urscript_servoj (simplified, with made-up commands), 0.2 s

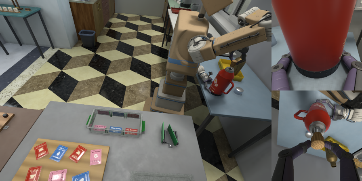R joints 133 17 -92 124 -70 20 80, 324 -77 1075, 26 17 -95, -56 83 0, 26, tips 0 -19 145, 0 23 146. L joints 4 17 -62 93 6 -1 101, 324 -69 790, 57 -80 -18, -82 -58 0, 100, tips 0 59 146, 0 -58 147. Torso joints 482. Base. Camera -163 -1023 1552, -13 70 -71, 97 25 6
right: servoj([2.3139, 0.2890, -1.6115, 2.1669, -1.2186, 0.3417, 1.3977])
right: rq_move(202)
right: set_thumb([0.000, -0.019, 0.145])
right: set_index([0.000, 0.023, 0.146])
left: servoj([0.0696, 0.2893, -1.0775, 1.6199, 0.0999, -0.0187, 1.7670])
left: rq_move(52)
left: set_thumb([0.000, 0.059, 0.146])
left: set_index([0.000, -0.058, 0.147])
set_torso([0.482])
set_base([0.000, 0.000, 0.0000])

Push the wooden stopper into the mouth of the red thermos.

right: servoj([2.2723, 0.2969, -1.6297, 2.1602, -1.2025, 0.3151, 1.3823])
right: rq_move(232)
right: set_thumb([0.000, 0.012, 0.127])
right: set_index([0.000, -0.026, 0.115])
left: servoj([0.0700, 0.2892, -1.0778, 1.6198, 0.1003, -0.0189, 1.7654])
left: rq_move(82)
left: set_thumb([0.000, 0.019, 0.144])
left: set_index([0.000, 0.004, 0.133])
set_base([0.000, 0.000, 0.0002])
